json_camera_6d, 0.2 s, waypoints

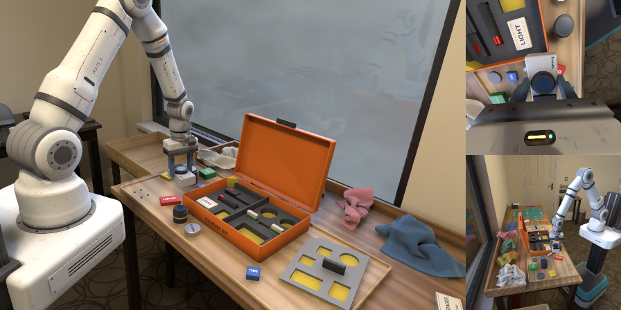R -181 56 1148, -5 92 40, -80 20 -56, 58. Camera 645, 5 -92 -39
{"arm": {"position": [-0.181, 0.056, 1.148], "rotation": [0.595, 0.350, -0.723, -0.802, 0.199, -0.563], "gripper": 0.058}}

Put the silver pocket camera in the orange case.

{"arm": {"position": [-0.132, 0.073, 1.109], "rotation": [0.616, 0.337, -0.712, -0.786, 0.209, -0.582], "gripper": 0.048}}
